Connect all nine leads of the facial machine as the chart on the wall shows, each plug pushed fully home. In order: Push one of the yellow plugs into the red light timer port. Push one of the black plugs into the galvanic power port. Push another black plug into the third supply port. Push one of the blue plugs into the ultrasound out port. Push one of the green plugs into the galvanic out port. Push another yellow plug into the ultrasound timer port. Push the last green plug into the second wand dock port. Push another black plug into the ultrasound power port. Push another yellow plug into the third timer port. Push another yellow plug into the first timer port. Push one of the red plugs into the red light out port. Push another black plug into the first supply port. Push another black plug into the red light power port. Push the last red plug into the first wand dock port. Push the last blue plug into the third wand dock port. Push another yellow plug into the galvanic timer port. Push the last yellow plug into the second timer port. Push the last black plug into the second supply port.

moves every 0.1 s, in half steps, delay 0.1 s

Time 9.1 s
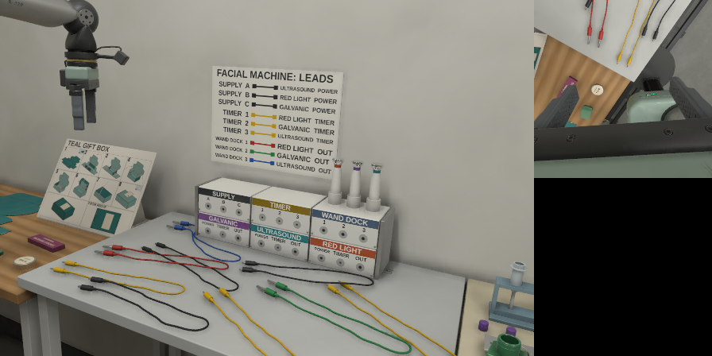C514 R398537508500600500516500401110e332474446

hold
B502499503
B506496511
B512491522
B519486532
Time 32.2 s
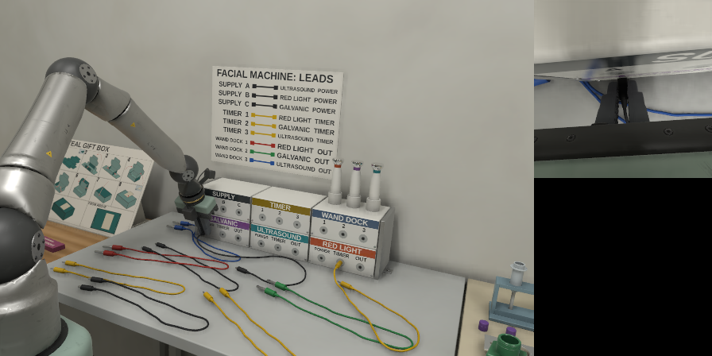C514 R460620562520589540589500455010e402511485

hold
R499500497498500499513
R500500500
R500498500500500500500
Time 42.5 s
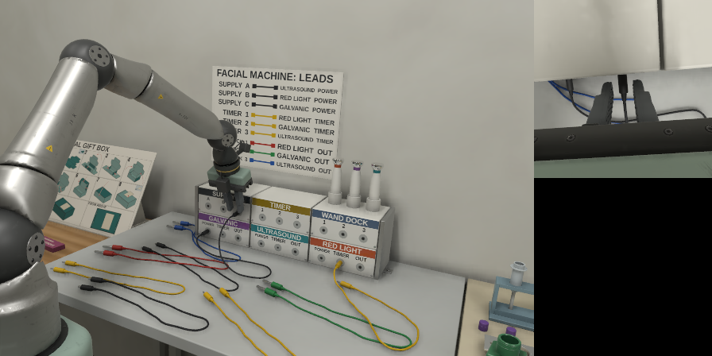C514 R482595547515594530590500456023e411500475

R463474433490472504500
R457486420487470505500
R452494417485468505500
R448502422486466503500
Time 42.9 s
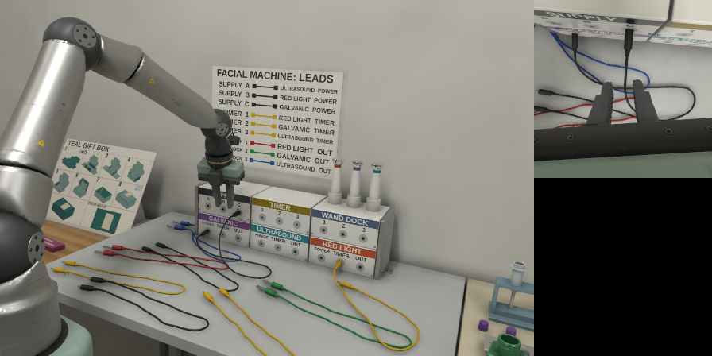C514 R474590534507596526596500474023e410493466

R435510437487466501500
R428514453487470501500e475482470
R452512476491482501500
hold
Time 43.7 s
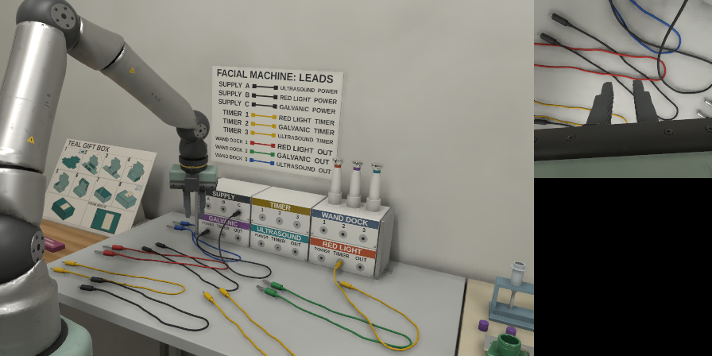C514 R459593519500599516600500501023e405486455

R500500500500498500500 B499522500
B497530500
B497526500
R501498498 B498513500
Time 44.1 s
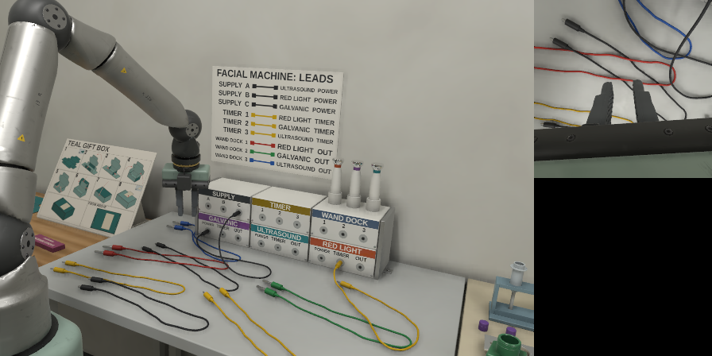C514 R450593523500599516600500502023e396486461

hold
hold
hold
hold
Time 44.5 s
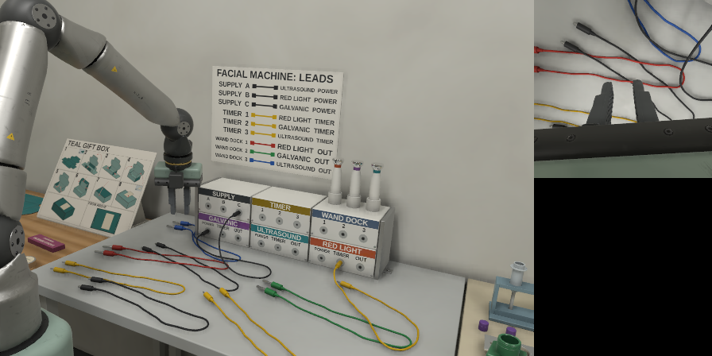C514 R449593524500599516600500502023e395486461

hold
hold
R494504510498494499500
R487510521494486500500
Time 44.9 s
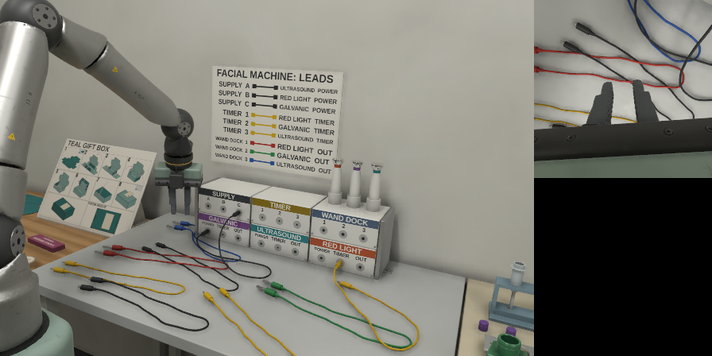C514 R449593524500599516600500502023e395486460

R482514534492480499500
R478518538490476498500
R473520545490472498500
R471522551488470497500
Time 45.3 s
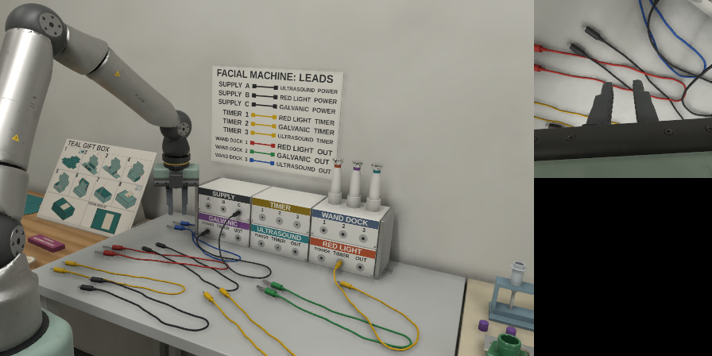C514 R444596532499600509598499519023e394491469

R472522551486468497500
R472522551486468497500
R472522553489468495500
R472522553490468494500e484542545
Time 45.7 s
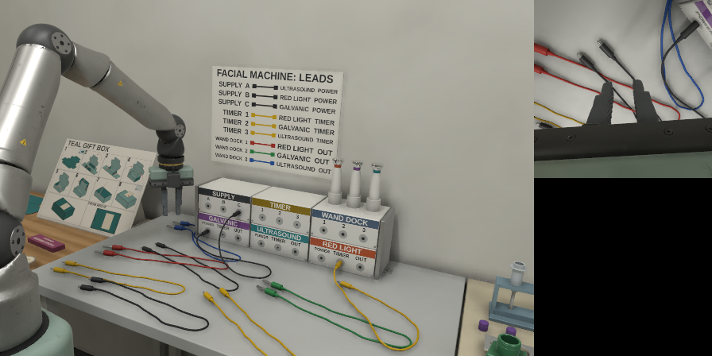C514 R438601543501600498591500542023e392500480

R474522554490468494500e482546544
R477522556490468494500
R484520556490468492500
R487518557490468492500
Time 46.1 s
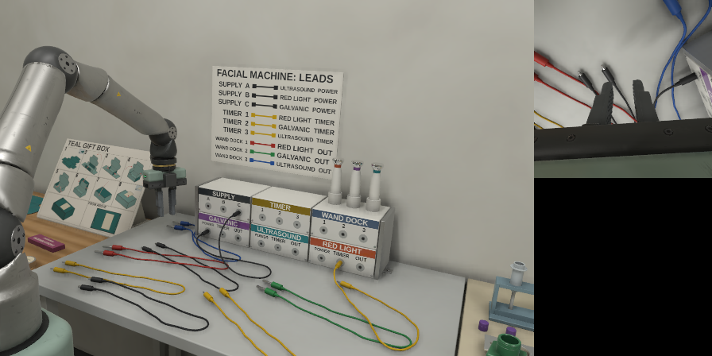C514 R433605554506599492579500561023e390508487

R495516560491468490500
R505516562493468491500
R513512564493468491500
R520510562494468489500
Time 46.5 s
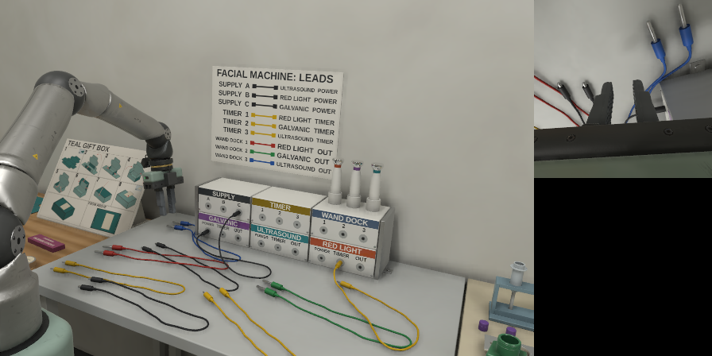C514 R432609569517598487559500580023e391524498

R527508561494468489500
R530506560496470490500
R528510553497474490500
R523512544497476490500
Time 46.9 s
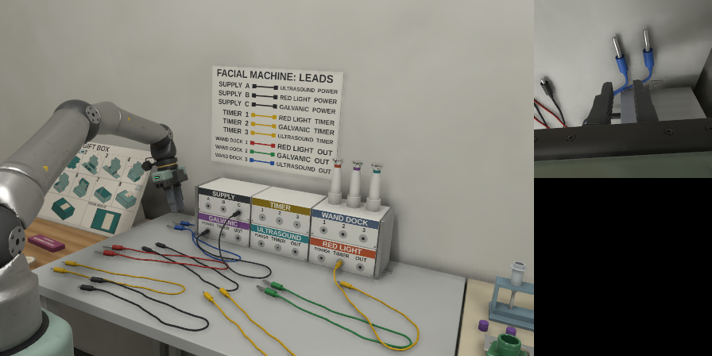C514 R438611582528595488539501592023e397540505

R518516531499484493500
R509520519499492497500
R505512509
hold
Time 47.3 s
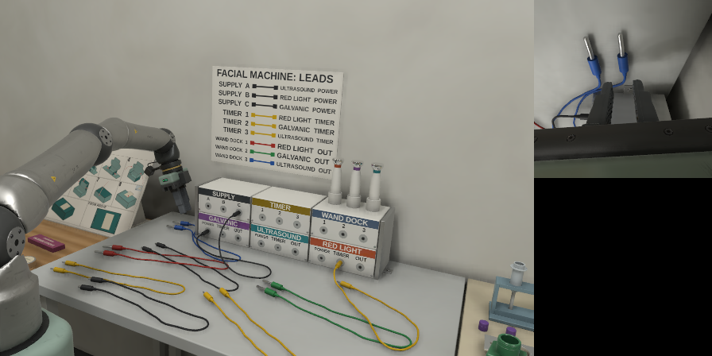C514 R441614588533594489529501596023e401550507

hold
R497518501503500499500
R497534501
R498540499
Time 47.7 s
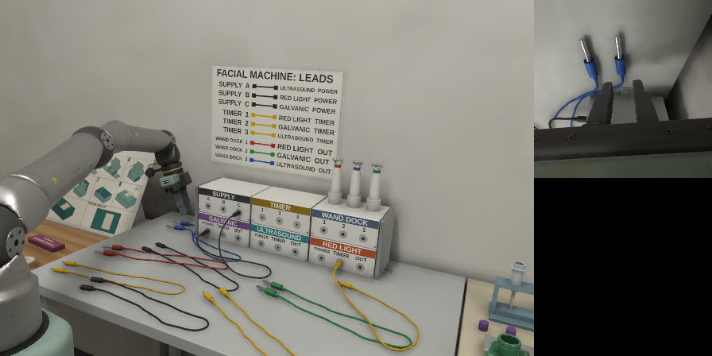C514 R441617588533594490529500596023e400550507

R500538500
R500526500
R500514500
R500506500
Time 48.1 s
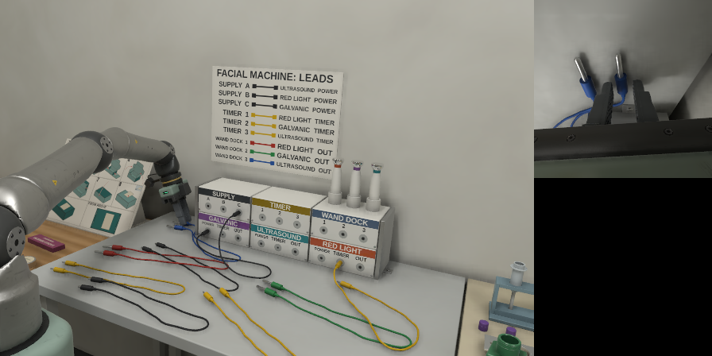C514 R441624588533594490529500596023e400552508

hold
hold
R500500500500498500477
hold
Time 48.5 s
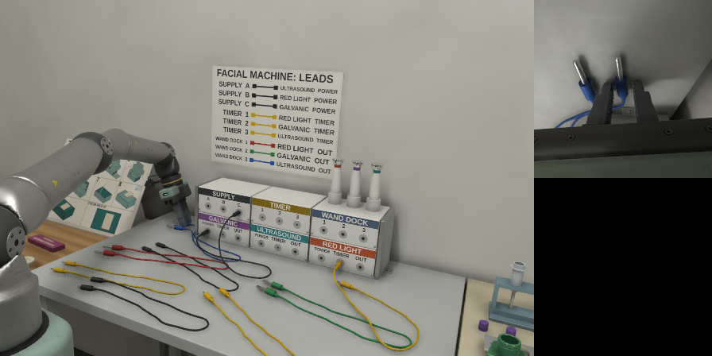C514 R441624588533594490529500596013e400553508

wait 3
R500498500
R500494500
R500484500
R497472497500502500500
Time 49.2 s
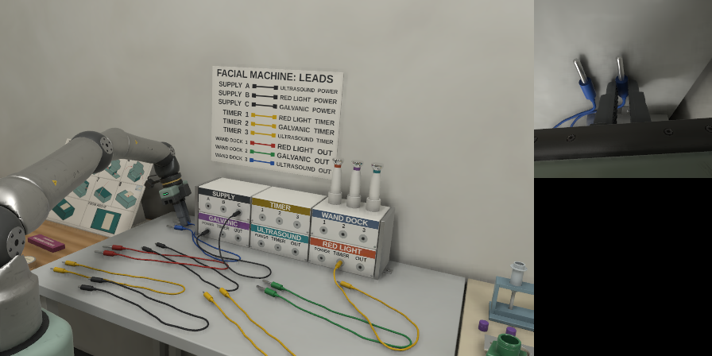C514 R441624588533594491528500596012e399552508

R485464483500508500500
R471462466500512500500e455434484
R451474445500516500500
R438490429500520500500
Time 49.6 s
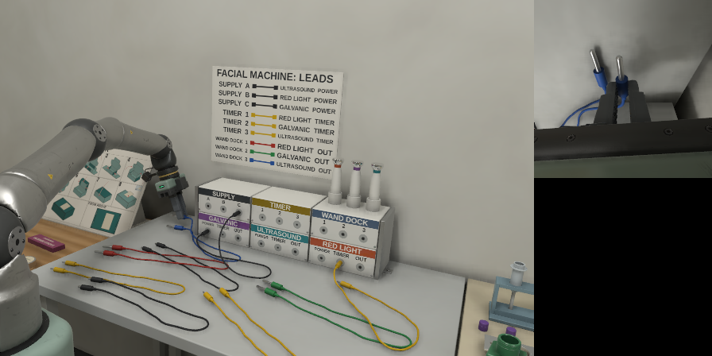C514 R437616583532594489535499594012e391538504

R432504423500520500500
R436514428498520499500
R456528449498516499500
R478538474499510502500
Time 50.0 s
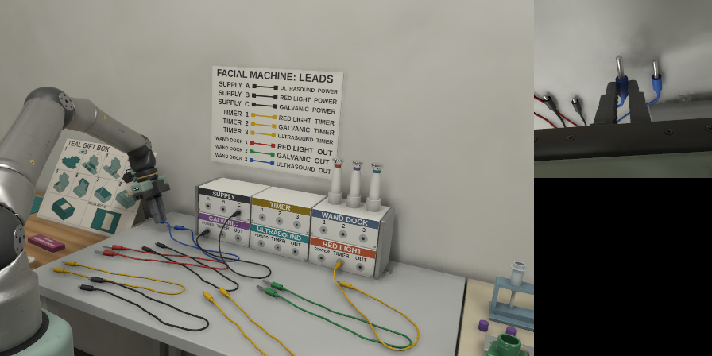C514 R422618568531594485548499588012e379526498

R493536491499506502500
R499524497500502500510e493516508
R500512500500500500506
hold
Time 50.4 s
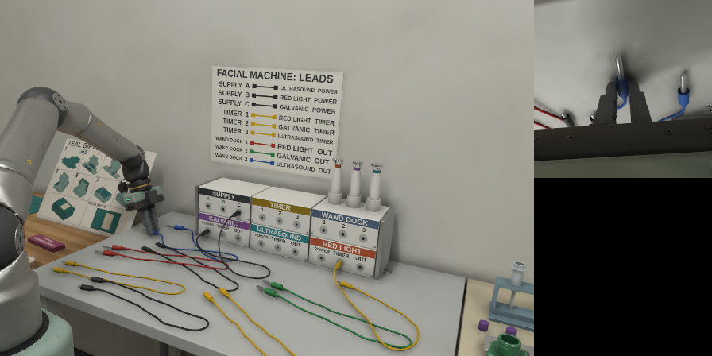C514 R421625566530594483552499586022e377528499

R500500500501500503500
R499500502502500505500
R499500502506500511500
R497502501512500518500
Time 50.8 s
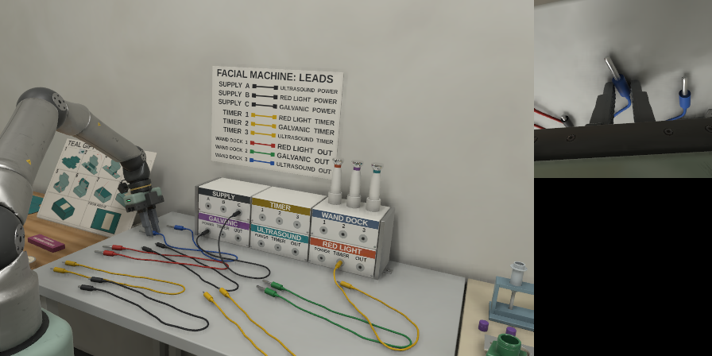C514 R421625566528595484552500586018e378528499

R497502501514500523500
R497502501515500526500
R497504501515500526500
R496502500515500526500
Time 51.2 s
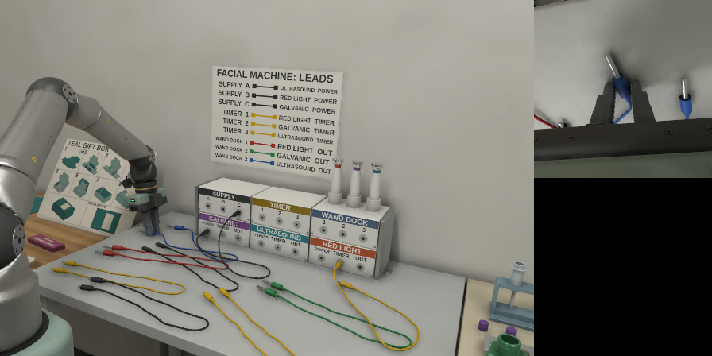C514 R420625566510599495552499586018e388520496

R497500501515500528500
R500498500515500528500
R499498502515500526500
R499498502515500526500
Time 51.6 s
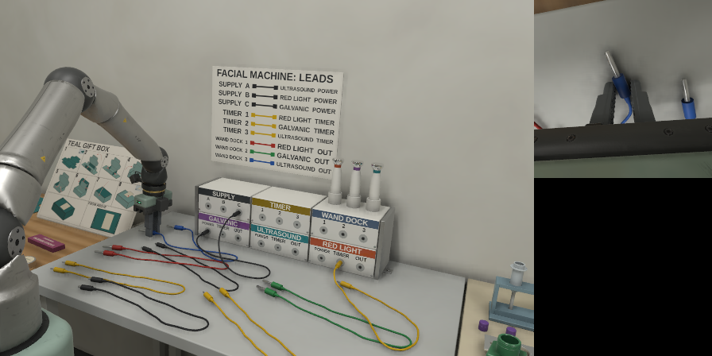C514 R420625566489599507552500586018e400515492

R500498500515500526500
R501498498517500527500e556492484
R498498499516498528500
R499498502514500525500
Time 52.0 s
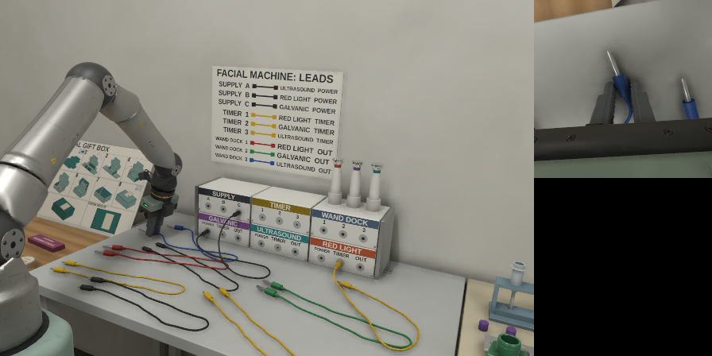C514 R419625566473595518552499586018e410513490

R502500501507500514500
R500500500
hold
R500500500500500500500
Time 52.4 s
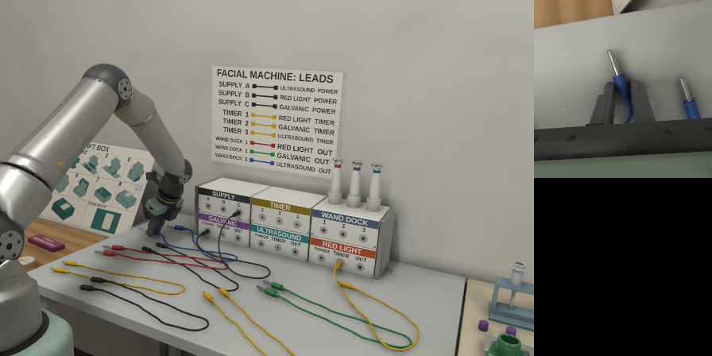C514 R419624566462589524551499586018e417514488

R500500500500500500506
hold
R498500499500498500500
R497500501500484500500
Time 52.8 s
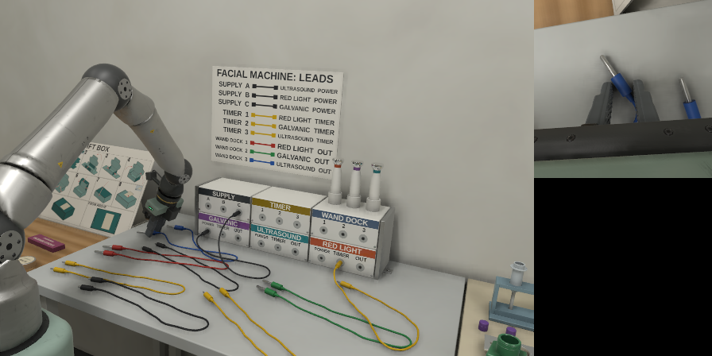C514 R419624566462589524551499586024e417514488

R497500503500470500500
R495500502499464502500
R495498502499466502500
R497500501500480500500
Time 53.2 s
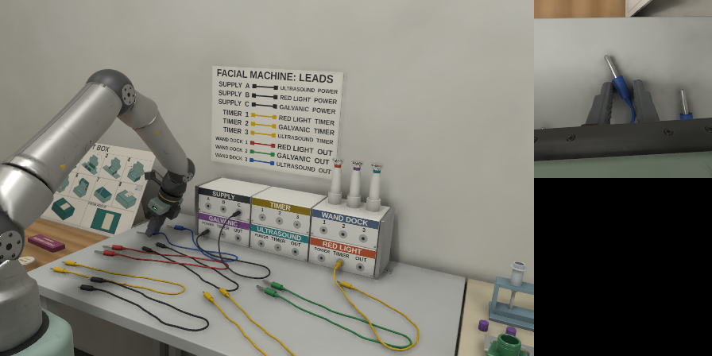C514 R418624567457589514531500595024e419519491

hold
hold
hold
R503500499500500500476
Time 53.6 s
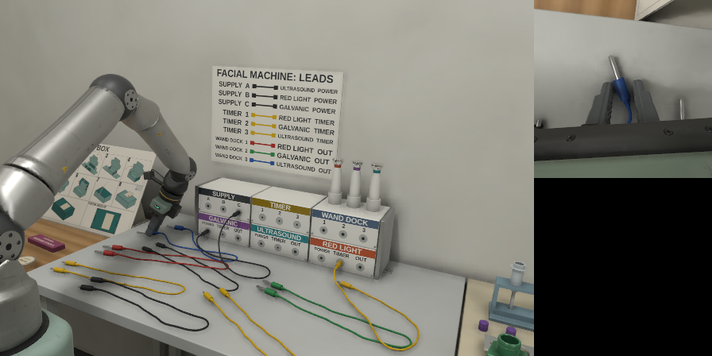C514 R418624567456589512526500597024e419519491

hold
hold
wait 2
R500498500
R500494500
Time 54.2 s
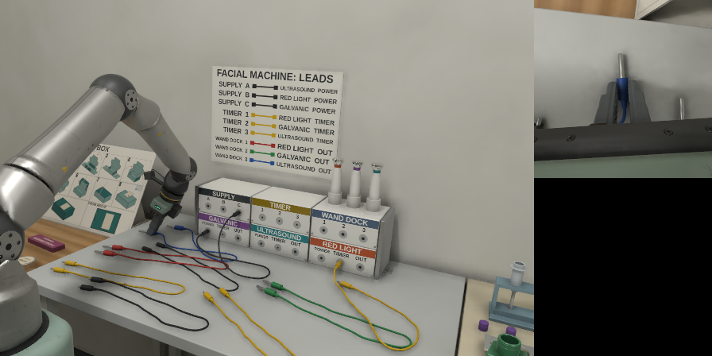C514 R419624567456589512526500597012e420519491

R498482499
R500470500500502500500
R505450498500510500500
R513434495500520500500
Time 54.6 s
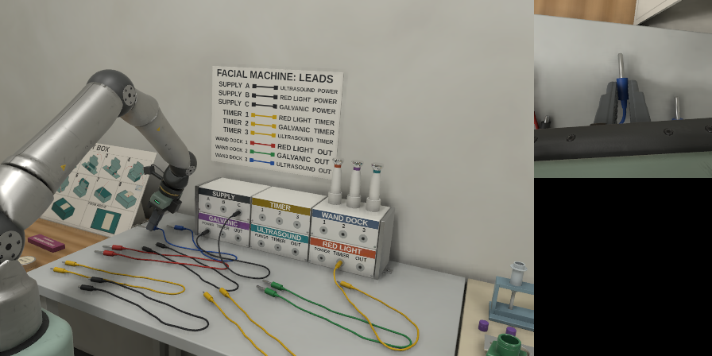C514 R419617567457589513529500596012e419515488

R525418491500528500500e484446461
R534412486500534500500
R545414480500536500500
R557422472499536502500
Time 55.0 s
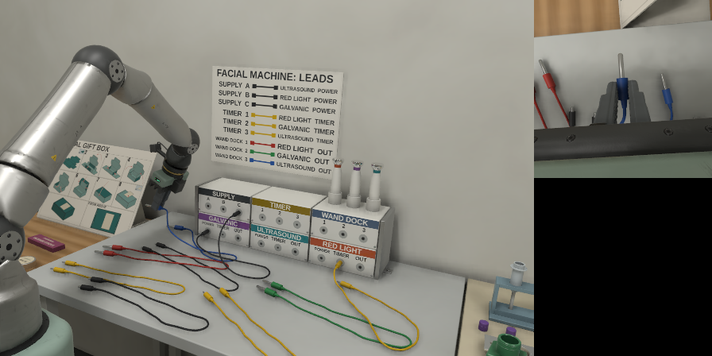C514 R426599563462589524552499586012e416502478

R570440466499536502500
R579458459498536499500
R586476453498536499500
R591490453500536500500
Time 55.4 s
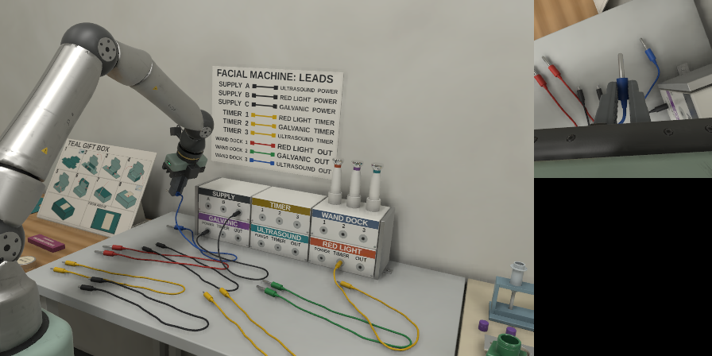C514 R441589556468589532571500571012e417496470

R593498452500538500500e512486477
R591500451500538500500e510488480
R591500453501536498500e515492480
R594500450501536498500e517496481
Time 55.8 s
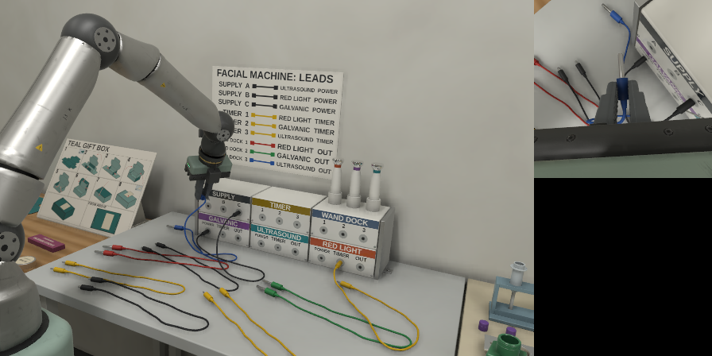C514 R464588543480589541590500544012e421492463

R592500449500536500500
R591498451500536500500
R594500450498538499500
R592502449498538499500
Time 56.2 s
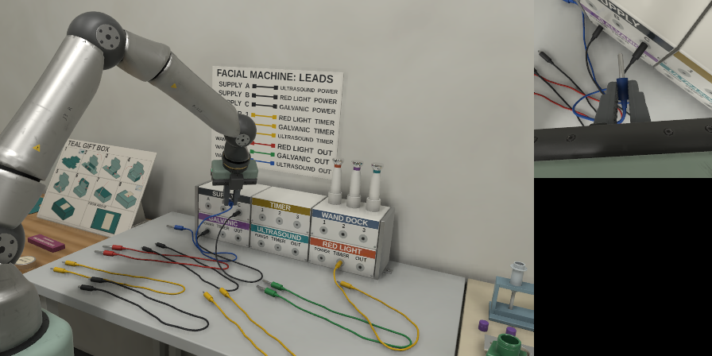C514 R482588533491589545598500521012e424492460

R591510451500536500500
R589522452501536498500
R581542455501536498500e530520512
R570560462500536500500
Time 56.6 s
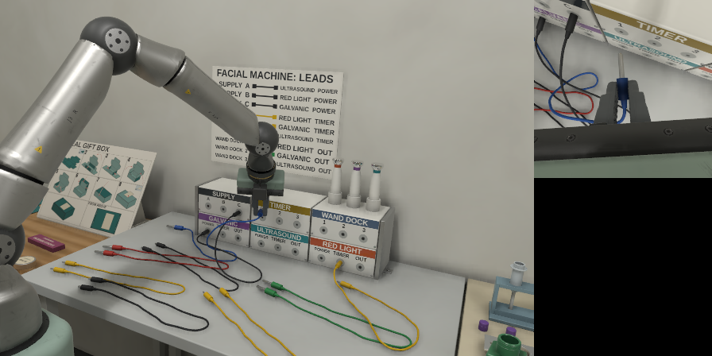C514 R504593521505589545599500489012e431495460

R560578470500538500500
R547588480501536498500
R533582494500532500500
R526570504500528500500
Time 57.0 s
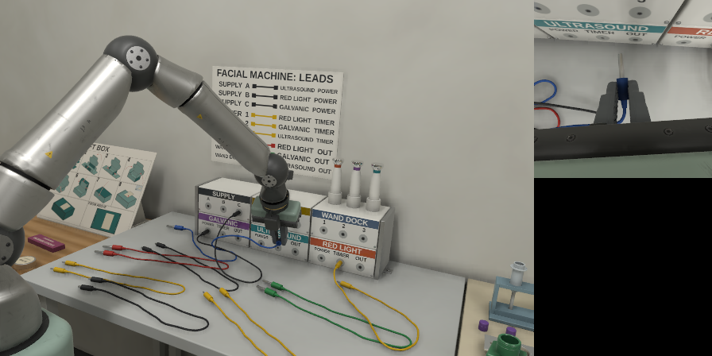C514 R514609517516589543594500466012e438501463

R517552511501518498500
R510536513
R504518506500502500500
hold
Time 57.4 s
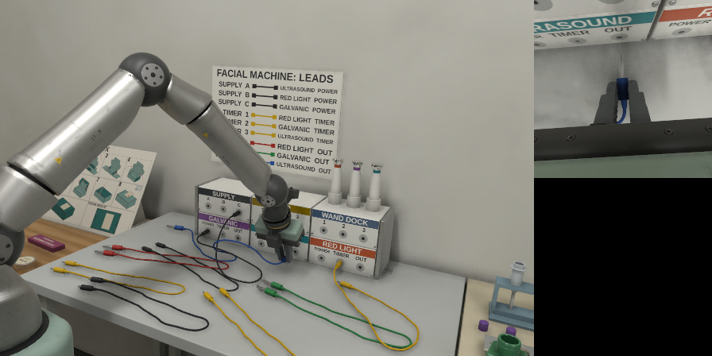C514 R518620519521589541589500455012e442508468

R500498500
hold
hold
hold
R504500510498500499500
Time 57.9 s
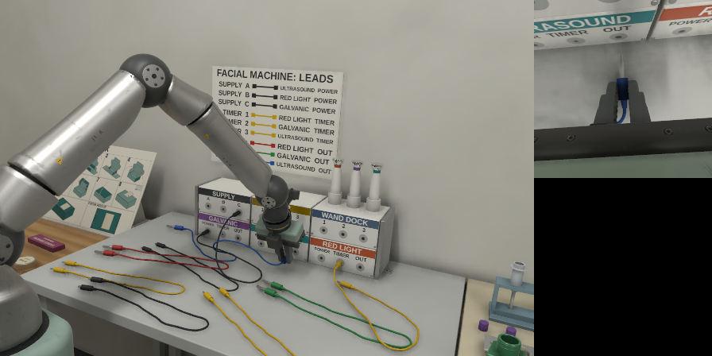C514 R518620519521589541589500455012e443508468

R509502521
R508502523
R508502516
R509500515
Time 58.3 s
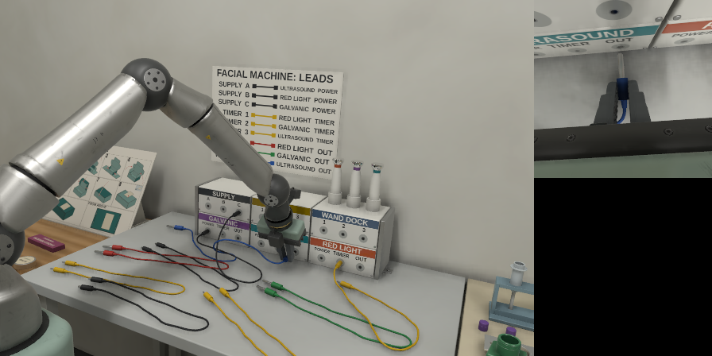C514 R519620522521589540589499455012e442511471

R508500516
R508500516e496514516
R508500516
R508500518
